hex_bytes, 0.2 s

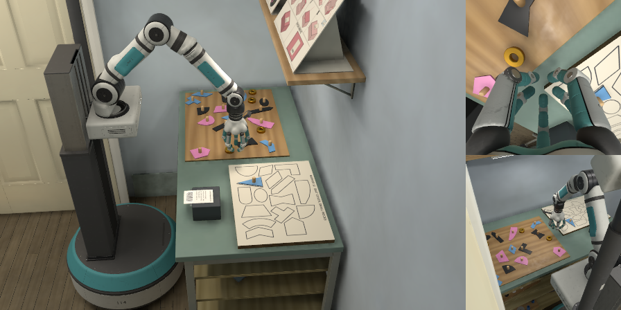R 3 1265 1746, 0 100 -1, -3 -1 -100, 34, tips 0 -25 146, 24 -8 146, 15 20 146, -15 20 146, -23 -7 147. Base. Camera 1353, 0 60 80, 100 1 0

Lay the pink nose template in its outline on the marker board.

70B5C47FC813812649C89800800800800800800800800800800800800800800800800800800
